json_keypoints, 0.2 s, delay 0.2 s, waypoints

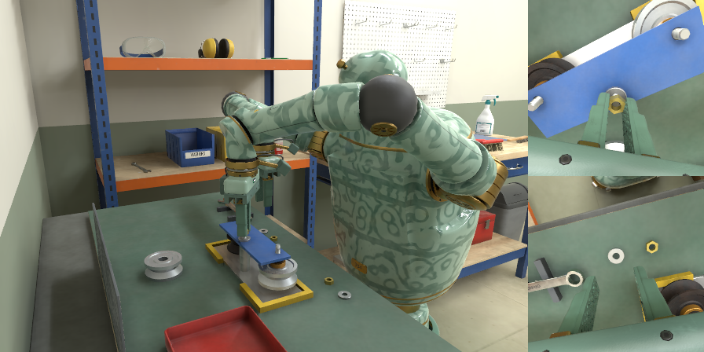R 359 -164 115, -1 1 -100, 2 100 1, 40. L 498 11 123, -1 0 -100, 64 77 0, 16. Base. Camera 822 716 446, -45 -85 -26, -88 47 0
{"right": {"points": [360.3, -165.1, 234.7, 358.2, -193.9, 114.4, 359.7, -133.9, 115.0]}, "left": {"points": [498.8, 10.5, 243.1, 509.6, 24.7, 123.0, 486.3, -3.2, 123.2]}, "base": [0.0, 0.0, 0.000]}

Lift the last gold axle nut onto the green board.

{"right": {"points": [378.5, -144.5, 242.1, 376.0, -172.9, 121.8, 377.5, -112.9, 122.6]}, "left": {"points": [493.7, 25.9, 262.7, 500.4, 34.6, 142.8, 487.2, 19.2, 142.6]}, "base": [0.0, 0.1, 0.001]}
